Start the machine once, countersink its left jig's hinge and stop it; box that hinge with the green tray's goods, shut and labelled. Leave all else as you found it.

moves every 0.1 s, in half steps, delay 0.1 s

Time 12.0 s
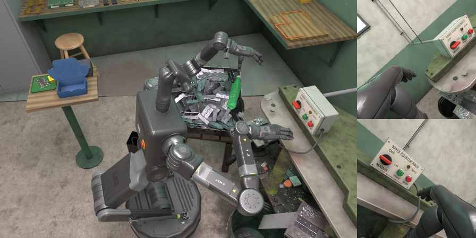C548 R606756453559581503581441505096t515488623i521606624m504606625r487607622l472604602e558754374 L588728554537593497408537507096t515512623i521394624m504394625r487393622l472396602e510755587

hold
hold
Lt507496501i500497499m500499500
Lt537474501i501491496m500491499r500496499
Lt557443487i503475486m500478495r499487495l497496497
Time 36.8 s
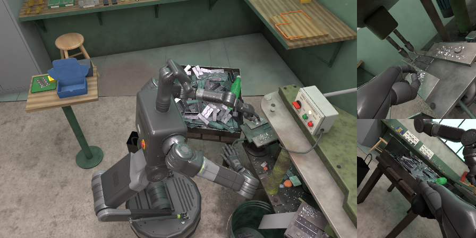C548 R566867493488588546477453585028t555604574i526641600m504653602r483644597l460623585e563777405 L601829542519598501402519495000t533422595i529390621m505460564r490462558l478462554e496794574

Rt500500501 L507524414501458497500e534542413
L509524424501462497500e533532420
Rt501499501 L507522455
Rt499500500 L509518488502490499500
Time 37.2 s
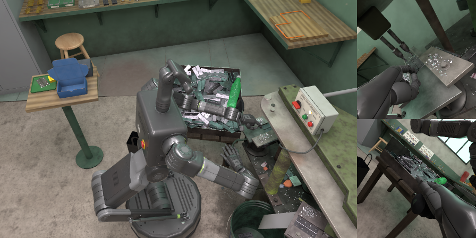C548 R566867492488588546477453585029t556604575i526641600m504653602r483644597l460623585e563777405 L602834528520598506406521472000t533422595i529390621m505460564r490462558l478462554e501801559

Rt501500500 L513508507
Ri500503496 L514502508500500500500
Rt501500500 L514498508
L510498506
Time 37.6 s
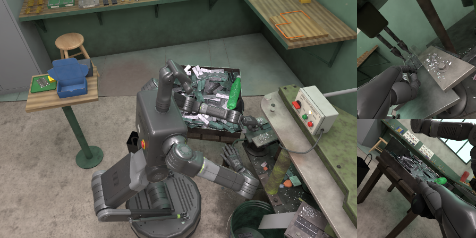C548 R566867492488588546477453585029t557603575i526641600m504653602r483644597l460623585e563777405 L605835529520598506407521471000t533422595i529390621m505460564r490462558l478462554e503801558

L506498503
Rt501500500 L504498503
hold
Rt499500500 L498496501
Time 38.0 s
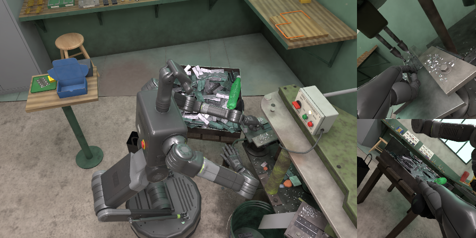C548 R566867492488588546477453585029t558603574i526641600m504653602r483644597l460623585e563777405 L606835530520598506407521471000t533422595i529390621m505460564r490462558l478462554e504800558

Rt497501500 L492490498
Rt496501500 L488484495
Rt498501500 L485472494
L488470495
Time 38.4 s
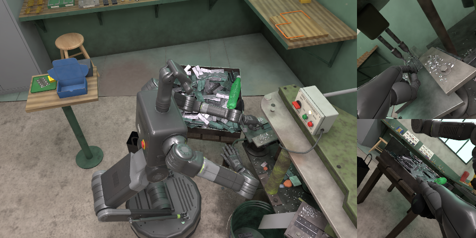C548 R566867492488588546477453585028t554604575i526641600m504653602r483644597l460623585e563777405 L605833529520598506407521471000t533422595i529390621m505460564r490462558l478462554e503800559

L492476498
Rt500500499
hold
hold
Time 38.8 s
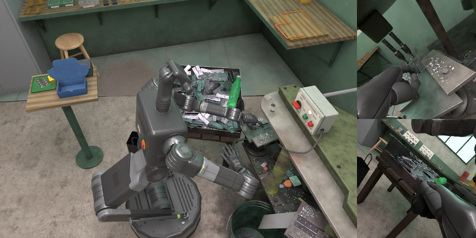C548 R566867492488588546477453585028t555604574i526641600m504653602r483644597l460623585e563777405 L604830529520598506406521471000t533422595i529390621m505460564r490462558l478462554e503800559

Rt499500500
hold
Rt500499500
Ri501503496 L499496503
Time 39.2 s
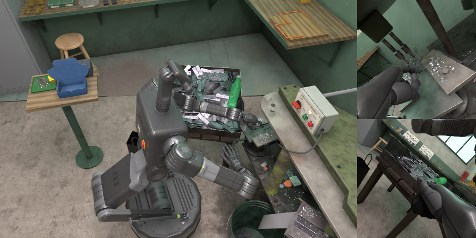C548 R566867492488588546477453585028t554604574i526641600m504653602r483644597l460623585e563777405 L604830529520598506406521471000t533422595i529390621m505460564r490462558l478462554e503800559

Rt501500501
Rt502500501
hold
hold
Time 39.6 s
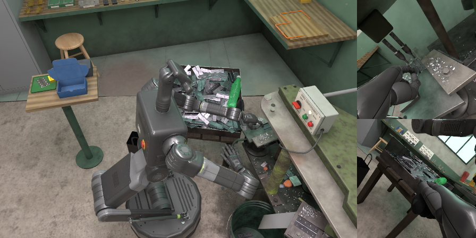C548 R566867492488588546477453585029t556604575i527641600m504653602r483644597l460623585e563777405 L604830529520598506406521471000t533422595i529390621m505460564r490462558l478462554e503800559

hold
Rt499500500
R500508500
R500528500 L497498499
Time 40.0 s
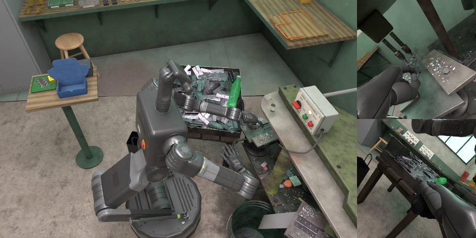C548 R566867493488588546477453585029t555604574i527641600m504653602r483644597l460623585e563777405 L604830529520598506407521471000t533422595i529390621m505460564r490462558l478462554e503800559

R500546500t500501500
R502560499t499501500
R505560502t498501500
R511560503t496501500
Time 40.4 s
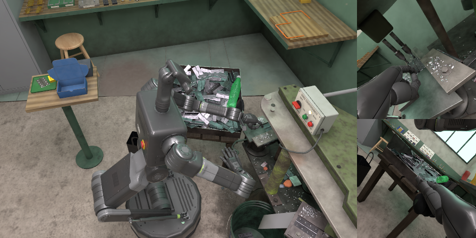C548 R566876493488588546477453585029t557604574i527641600m504653602r483644597l460623585e560784410 L604830529520598506407521471000t533422595i529390621m505460564r490462558l478462554e503800559

R513556502
R513548502t499500500
R507536501t499500501r500499501
R504528498
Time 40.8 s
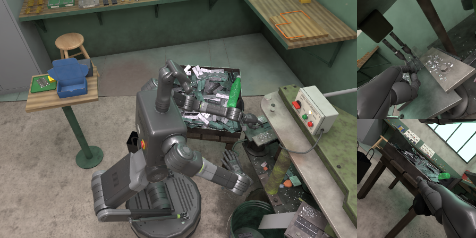C548 R568883494490588547476452584029t556604574i527641600m504653602r483645597l460624584e556790416 L603830529520598506407521471000t533422595i529390621m505460564r490462558l478462554e503800559

hold
Rr499499501
Rl501498503
Rr498500501
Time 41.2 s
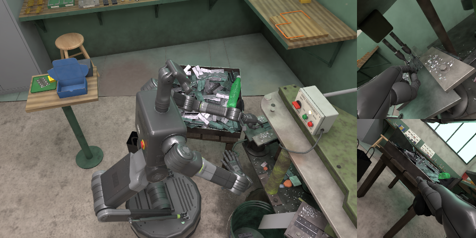C548 R569883494490588547476452584029t556604574i527641600m504653602r483644597l460624583e556791416 L604830529520598506407521471000t533422595i529390621m505460564r490462558l478462554e503800559

hold
Rr499499502
Rr499499502
R497512495
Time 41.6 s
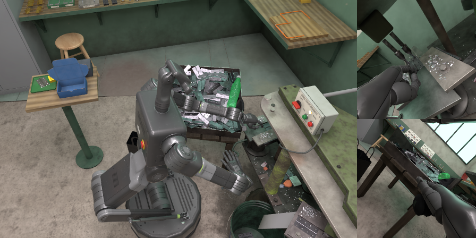C548 R569883494491587548476452584029t555604574i527641600m504653602r482646596l460624584e556791416 L604830529520598506407521471000t533422595i529390621m505460564r490462558l478462554e503800559

R494492494r499499501
R489468492r499499501l500498502e524464478
R487448493r499499502
R489440492r500499501l500498501 L500498500
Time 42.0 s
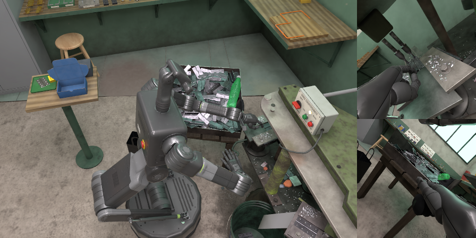C548 R567877493489588546477453585028t554604575i527641600m504653602r481644599l460622586e560785411 L604830529520598506407521471000t533422595i529390621m505460564r490462558l478462554e503800559

R491438496r500502497l500500499 L500510500
R493444495t501500500r501501499l500501499 L501522502
R494464497 L506526503
Rt502499500l500501499 L510520506
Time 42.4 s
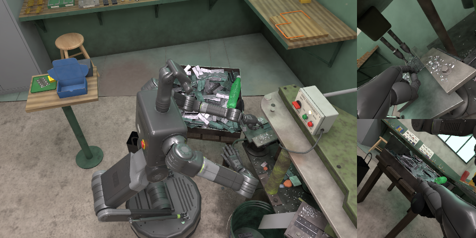C548 R566867492489588545477453585028t554604575i527641600m504653602r482646597l460622586e564776405 L605833530520598506407521471000t533422595i529390621m505460564r490462558l478462554e503800558

Rt502499500r500501498 L518512508
L522502511
Rr500500499 L523498513
Rr500499501 L519496510
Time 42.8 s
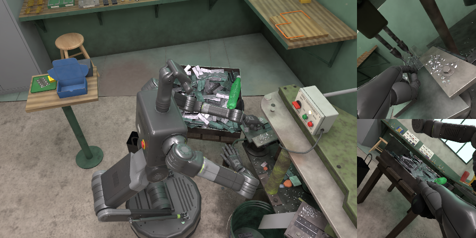C548 R566867492488588546477453585029t556604574i527641600m504653602r482646596l460623585e563776405 L609835531520598506406521471000t533422595i529390621m505460564r490462558l478462554e505799557

L514498508
L510498506
L507498505
Rt500501500 L505498502
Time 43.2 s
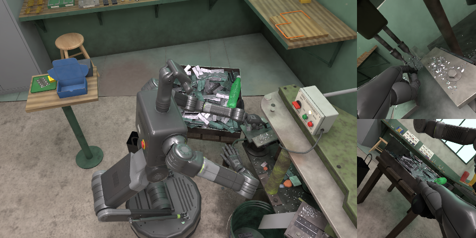C548 R566867492488588546477453585029t556604574i527641600m504653602r482645597l460623585e563776405 L612835533520598506406521471000t533422595i529390621m505460564r490462558l478462554e507798557

L503498501
Rt499501500 L498498501
L493492499
L489486497
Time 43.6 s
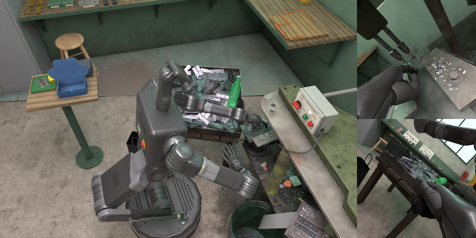C548 R566867492488588546477453585029t556604574i527642600m504653602r482645597l460623585e563776405 L612835533520598506407521471000t533422595i529390621m505460564r490462558l478462554e507798557

Rt497501500 L485476494
Rt496502500 L487468493e501492511
Rt498501500 L491474496
Rt501500500
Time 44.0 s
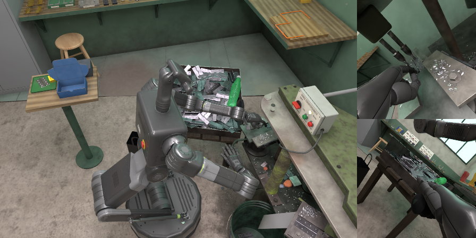C548 R566867492488588546477453585028t554605574i527642600m504653602r482645597l460623585e563776405 L610830532520598506407521471000t533422595i529390621m505460564r490462558l478462554e507797558

hold
Rt498501500
L498498501
hold
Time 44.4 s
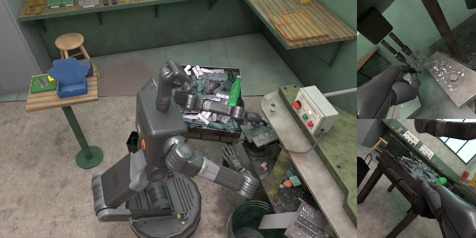C548 R566867492488588546477453585027t553605574i527642600m504653602r482645597l460623585e563776405 L609830532520598506407521471000t533422595i529390621m505460564r490462558l478462554e507797558

Rt500499501
R500500500t502499501
Rt503498501
Rt504498500
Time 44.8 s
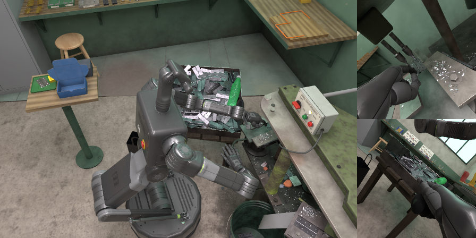C548 R566867492488588546477453585029t554604575i527642599m504653602r482645597l460623585e563777405 L609830532520598506407521471000t533422595i529390621m505460564r490462558l478462554e507797558

hold
hold
hold
R498502501t501500500
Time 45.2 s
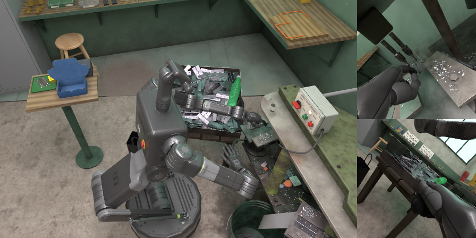C548 R566867492488588546477453585030t557603575i527642599m504653602r482645597l460623585e563777405 L609830532520598506407521471000t533422595i529390621m505460564r490462558l478462554e507797558

R500518500
R501538502t501500499
R503556501
R505562502
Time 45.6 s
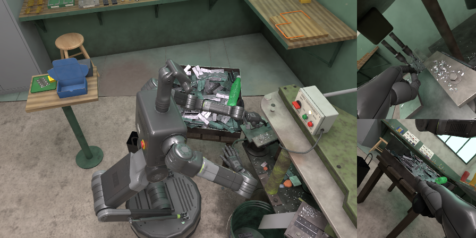C548 R566872493488588546477453585030t559603574i527642599m504653602r482645597l460623585e562781408 L609830532520598506407521471000t533422595i529390621m505460564r490462558l478462554e507797558

R507560501t499501500
R510558501t499501501
R513550502
R511542503t494502501l500499501
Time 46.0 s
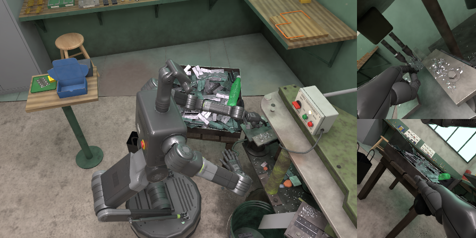C548 R568882493489588546476452585030t560602574i527642599m504653602r483645597l460623584e557789415 L609830532520598506407521471000t533422595i529390621m505460564r490462558l478462554e507797558

R507530501l500499501
hold
R504520498t494502501r499498502
Rt494502501l501499502
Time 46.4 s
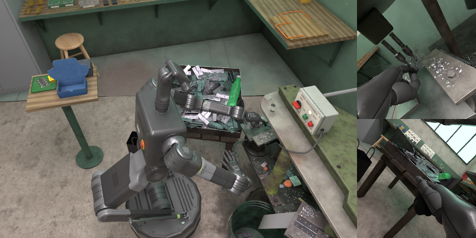C548 R568883493490588547476452584029t557604574i527642599m504653602r483646596l460623584e555791416 L609830532520598506407521471000t533422595i529390621m505460564r490462558l478462554e507797558

Rr499498502
Rt497501501r498498503
Rr498499502
Rl501498503
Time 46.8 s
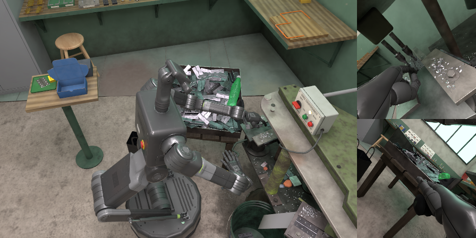C548 R569883494491588547476452584029t555604575i527642599m504653602r483645597l460624584e556791416 L609830532520598506407521471000t533422595i529390621m505460564r490462558l478462554e507797558

Rt496501500l501498503
R498504496l501498503
R493480495t499500500
R488456495
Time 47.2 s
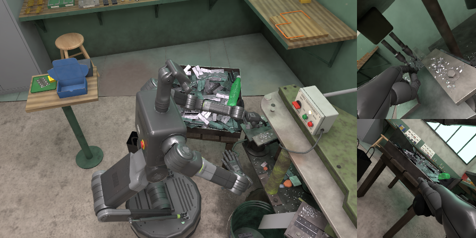C548 R568882493490588547476453585028t551605575i527642599m504653602r482644598l460623585e557789414 L609830532520598506407521471000t533422595i529390621m505460564r490462558l478462554e507797558

R488442495l500498502e531448465
R491438496 L497502499
R491440496t501500500r501501499l499501499 L500516500
R494452497l499502498 L504526503
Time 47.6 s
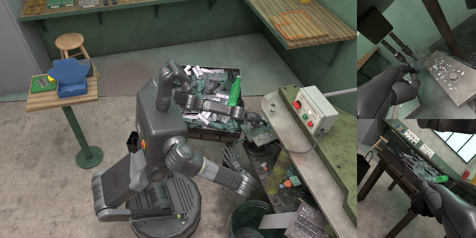C548 R567870493489588545477453585028t551605574i527642599m504653602r481644599l460622587e563779407 L610831532520598506407521471000t533422595i529390621m505460564r490462558l478462554e507798558

R494476497t503499500r501501499 L509524504
Rt504498500 L514516508
Rt504498500 L520506512
L523500513
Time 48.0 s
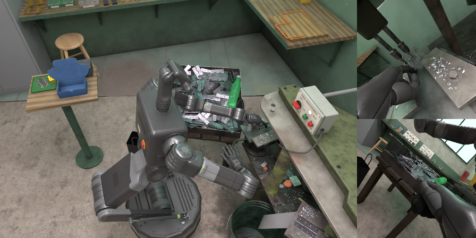C548 R566867492488588545477453585029t556603574i527642599m504653602r482645598l460623585e563776405 L613835534520598506406521471000t533422595i529390621m505460564r490462558l478462554e508797557

L522498511
Rt502499501 L516498509
Rt499501500 L513496507
Rt501500500 L508498507
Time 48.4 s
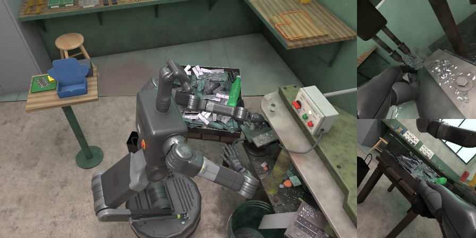C548 R566867492488588546477453585030t558603575i527642599m504653602r482645598l460623585e563777405 L616835535520598506406521471000t533422595i529390621m505460564r490462558l478462554e510796556

Rt499500500i500503497 L506498503
hold
Rt499500500i500502497
Ri500500499 L496496500
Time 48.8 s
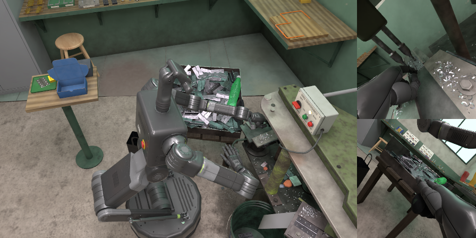C548 R566867492488588546477453585031t556603575i527644596m504653602r482645598l460623585e563777405 L617835535520598506406521471000t533422595i529390621m505460564r490462558l478462554e511795555

Rt501500500i500499501 L492490498
L486482496
Rt499501499 L485470494
Rt497501499 L488472495
